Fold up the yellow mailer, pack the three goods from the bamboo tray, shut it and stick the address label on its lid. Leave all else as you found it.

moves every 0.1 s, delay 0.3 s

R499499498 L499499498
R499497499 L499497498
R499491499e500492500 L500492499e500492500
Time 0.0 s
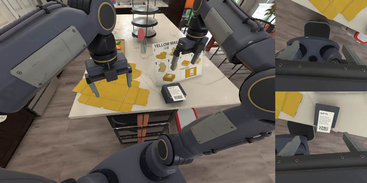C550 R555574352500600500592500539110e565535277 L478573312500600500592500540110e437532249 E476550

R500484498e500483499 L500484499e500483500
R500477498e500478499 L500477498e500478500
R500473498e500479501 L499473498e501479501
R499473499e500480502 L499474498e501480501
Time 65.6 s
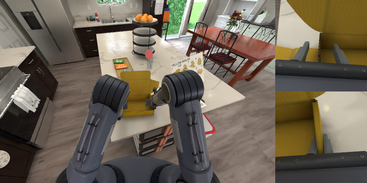C546 R528667375498586551600501503010e531551302 L469656379501551586600499500059e480554300 E500546

L493487484482500499500
L488491487482499499500
L483494490482499499500
L478498494483500500500
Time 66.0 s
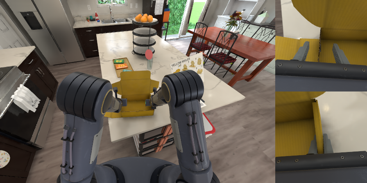C546 R528667375498586551600501503010e531551302 L469649372500571570600499501059e471542287 E500546

L474500496483500499500
L472501498482500499500
L471501498482500499500
L471502498482500499500
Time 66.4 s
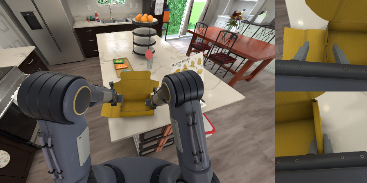C546 R528667375498586551600501503010e531551302 L461647367501589546600499502059e457539286 E500546

L470503497483500499500
R499504500 L467503497483500499500
L462506497484500499500
L457511497488500499500
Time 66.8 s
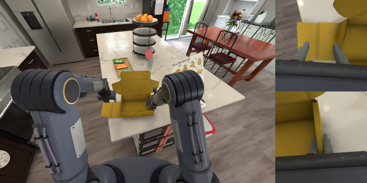C546 R528667375498586551600501503010e532551302 L450647367502597525600498502059e451541291 E500546

L454515497493500500500
L453518498
L463515498
L481508498
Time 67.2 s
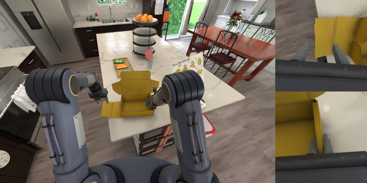C546 R528667375498586551600501503010e532551302 L432651366503600501600497503059e443549302 E500546

hold
L502499499500500500500
hold
hold
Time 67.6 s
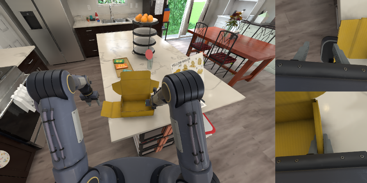C546 R528667375498586551600501503010e532551302 L419656365503600500600497503059e439551305 E500546

L500499500
L500502499
L500515494500497500500
L500528490500495500500
L502528492
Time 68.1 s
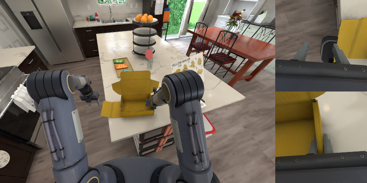C546 R528667375498586551600501503010e532551302 L420656365503600500600497503059e439551305 E500546

L504522496
L508512499501500499500
L510506500501500498500
L512500500500500496500
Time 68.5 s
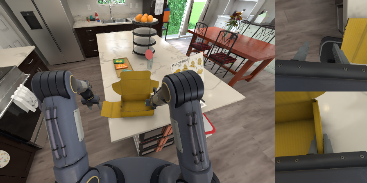C546 R528667375498586551600501503010e532551302 L420665363503600500600497507059e438554308 E500546

L513497501500500493500
L517494501501500491500
L520493501501500489500
L522494501501500489500
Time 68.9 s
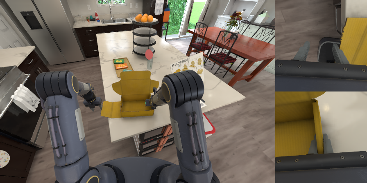C546 R528667375498586551600501503010e532551302 L423669363506600501600494507057e438555309 E500546

L523496501501500490500
L523493501501500491500e498499498
L525490501501500491500
R500504500 L524485501501500490500
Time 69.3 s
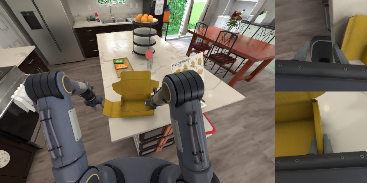C546 R528667375498586551600501503010e532551302 L430665363522597502597477507058e432554307 E500546

L521479501501500488500
L525479501501500486500
L527481501501500484500
L529488502501500483500
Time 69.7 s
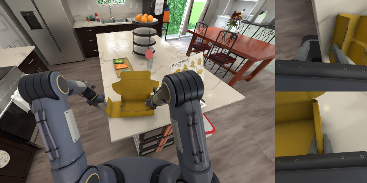C546 R528667375498586551600501503010e532551302 L437661364534594503594466507059e431553305 E500546

L532494502502500482500
L533499502502500481500
L533502502502500481500
L532504504504500483500
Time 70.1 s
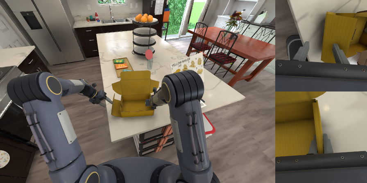C546 R528667375498586551600501503010e532551302 L448654365554584504584446506059e426553303 E500546

L530504505507500486500
L525504504508500493500
L521502502509500500500
L519503502509499507500
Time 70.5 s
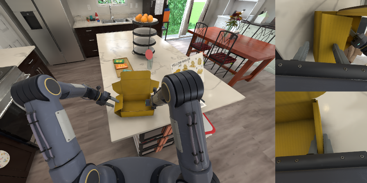C546 R528667375498586551600501503010e532551302 L464654366577564508564423502060e420560308 E500546

L516504502507498514500
L511506503506497518500e525482493
L505507503506496519500e526484493
L504508503506496519500e527486494
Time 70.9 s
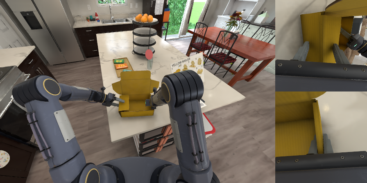C546 R528667375498586551600501503010e532551302 L472655368577562515564423494060e421559308 E500546

L504509503506496518500e529488496
L503508503506495518500e533489496
L503509503506494519500e538491496
L503509503506494519500
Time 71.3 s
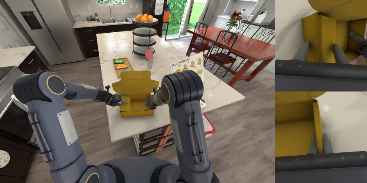C546 R528667375498586551600501503010e531551302 L475658369554580526584446492060e434551304 E500546

L502508503505494516500
L502505502503496510500
L501502501
hold
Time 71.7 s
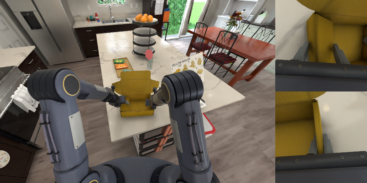C546 R528667375498586551600501503010e531551302 L475661371529588537596471496060e451548302 E500546

hold
hold
L496500501503497507490
L491499501505494514490
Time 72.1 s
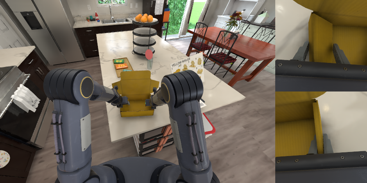C546 R528667375498586551600501503010e531551302 L475662371522589539597477498060e455548301 E500546

L489498500506493516460
L486498500507492515460
L486498500508494510490
L489497500507497504490
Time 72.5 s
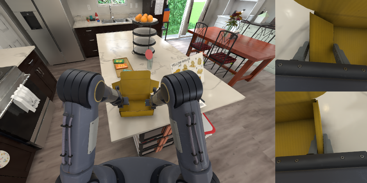C546 R527667375498586551600501503010e530551302 L473662371506589545600492502055e470548297 E500546

L494498498504499501474
R502504499502500499505
hold
hold
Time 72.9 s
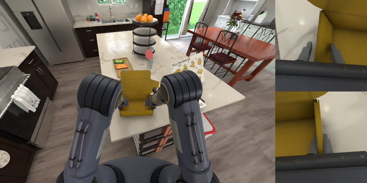C546 R527667375498586552600501502010e531551302 L470662372496585552600500507045e477548295 E500546

R499499499500500500500 L502500499500500500500
hold
hold
hold
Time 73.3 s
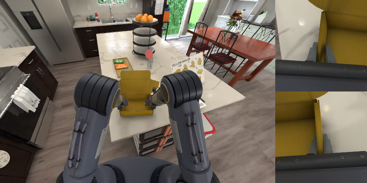C546 R528667375498586551600501503010e531551302 L470661371497585553600500507017e476548295 E500546

hold
hold
hold
hold
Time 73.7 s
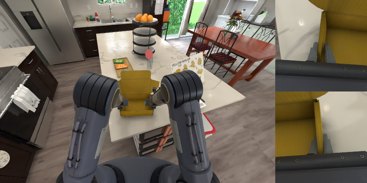C546 R528667375498586551600501503010e531551301 L470661371497585553600500506015e475548294 E500546

hold
hold
L503501498499498501500
hold
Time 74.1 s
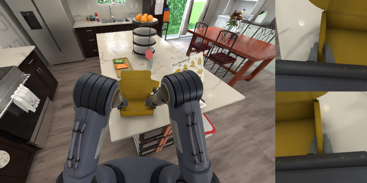C546 R528667375498586551600501503010e531551301 L470661371497585553600500506014e475548294 E500546

R497499499
hold
hold
hold
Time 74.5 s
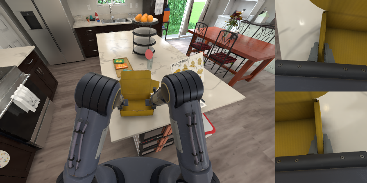C546 R528667375498586551600501503010e531551301 L470661371496585553600500507013e476548294 E500546

hold
hold
hold
L503499499
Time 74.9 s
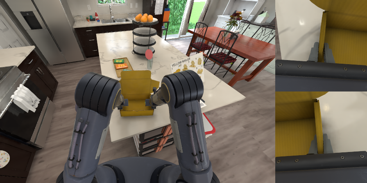C546 R528667375498586551600501503010e531551302 L470661371496585553600500507012e476548294 E500546

L503498499
hold
hold
hold
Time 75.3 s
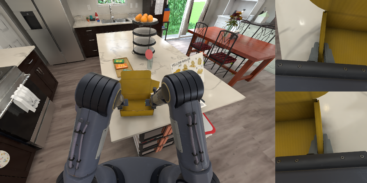C546 R528667375497586551600501503010e532551302 L469661371496585553600500508012e477548294 E500546

hold
L504508501500500500505
L504516503
L502517503
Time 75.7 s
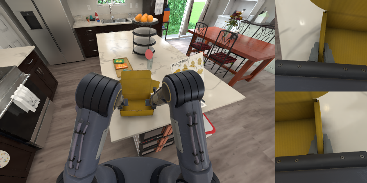C546 R528667375497586551600501503010e532551302 L469661371496585553600500508011e477548294 E500546

L502520503
L502518501
L503516500
L503517500
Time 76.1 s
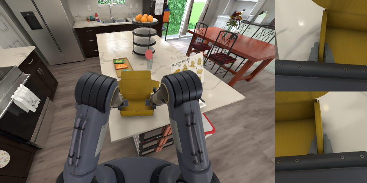C546 R528667375499586551600500503010e530551302 L470665373497584553600499506012e473550299 E500546

L503517500
L503517501
L503516501
hold
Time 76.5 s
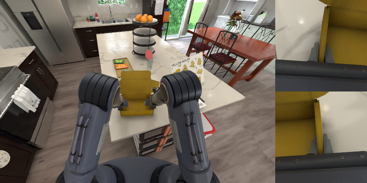C546 R528667376499586551600500503010e530551303 L469667373497586551600500507012e475551300 E500546

L503515501
L503510501
L503506501
L503505501
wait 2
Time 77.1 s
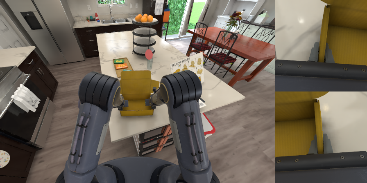C546 R528667375499586551600500503010e530551302 L469667373497586551600499507011e475551300 E500546

L502501501503499501490
L500498501
L499497501
L499497501
L500498500502500502495
hold
